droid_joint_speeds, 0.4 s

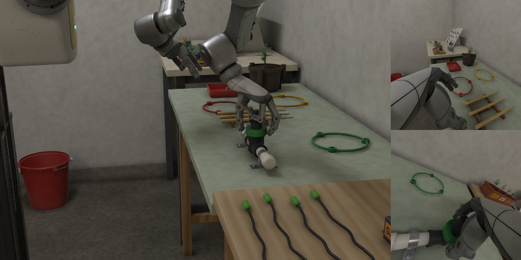R joints 90 26 -107 91 -120 79 -47, 589 -61 80, 0 0 -100, 78 -62 1, 65, tips 12 10 134, 26 91 136, 7 91 135, -11 43 71. L joints 94 49 -118 133 -136 97 26, 498 261 178, 60 -11 -79, -19 -98 0, 74, tips 11 -6 134, 26 -96 135, 7 -96 135, -11 -43 71. Torso joints 771. Camera 150 -1342 500, 20 93 -30, 98 -21 -2

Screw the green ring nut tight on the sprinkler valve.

[0.16, 0.38, -0.32, 0.43, -0.78, -1.28, -1.16, 0.38, 0.000, 0.000, 0.000, 0.000, 0.000, 0.000, 0.000, 0.000, 0.000, 0.000, 0.000, 0.000, 0.00, 0.00, 0.00, 0.00, 0.00, 0.00, 0.00, 0.28, 0.000, 0.000, 0.000, 0.000, 0.000, 0.000, 0.000, 0.000, 0.000, 0.000, 0.000, 0.000, 0.000]
